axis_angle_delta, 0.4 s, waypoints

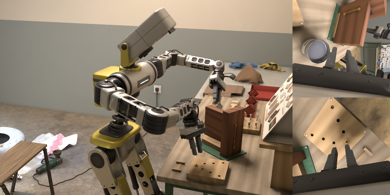R 400 -44 912, 28 -8 -96, -44 -89 -6, 21. L 336 406 1007, 21 -74 -64, -29 -67 68, 24. Base. Camera 880 -1400 1667, -45 83 -33, 88 47 0

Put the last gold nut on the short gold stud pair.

right position: 0.1 -1.6 -2.9; rotation: -0.27 0.26 -0.93 9.8
left position: 0.0 0.0 -0.1
base: 0.0 0.0 0.0
